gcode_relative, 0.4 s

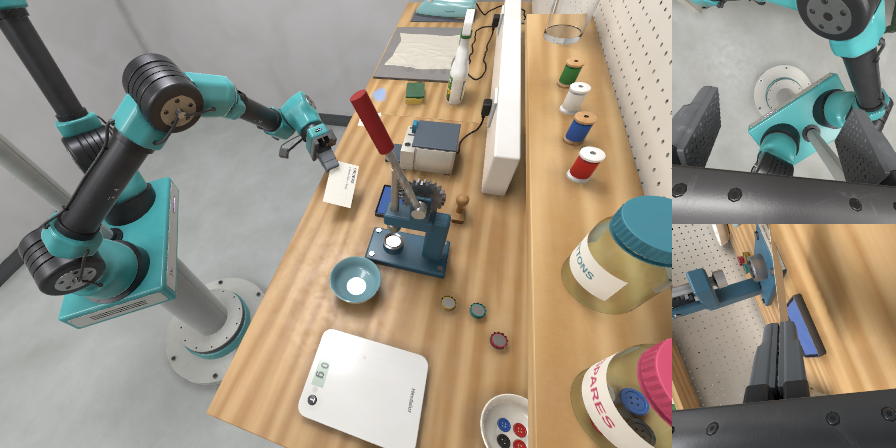R 694 -125 977, 17 -88 -43, -13 41 -90, 0. L 333 36 1442, 26 -32 -91, -67 -74 7, 94. Camera 586 -786 1572, 8 61 -79, 95 -28 -12

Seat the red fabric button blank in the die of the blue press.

T1 G91 G1 X11.7 Y8.3 Z-30.5 A-0.7 B-1.4 C-3.4 S0.0
T2 G91 G1 X0.1 Y0.0 Z0.0
